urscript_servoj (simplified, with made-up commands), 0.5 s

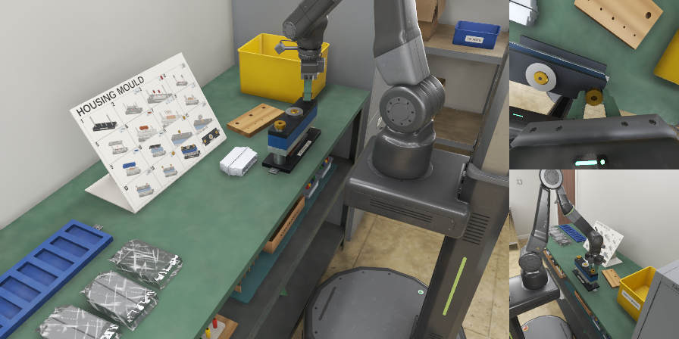R joints 14 26 111 0 43 142, 388 -152 146, 0 0 -100, 40 -91 0, 30. Torso joints 520. Base. Camera -60 1014 761, 39 -71 -59, -88 -47 -2
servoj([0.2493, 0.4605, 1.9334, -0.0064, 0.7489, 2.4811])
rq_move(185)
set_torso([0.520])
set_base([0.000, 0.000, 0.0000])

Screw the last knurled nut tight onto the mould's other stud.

servoj([0.2473, 0.4592, 1.9347, -0.0131, 0.7489, 2.9006])
rq_move(157)
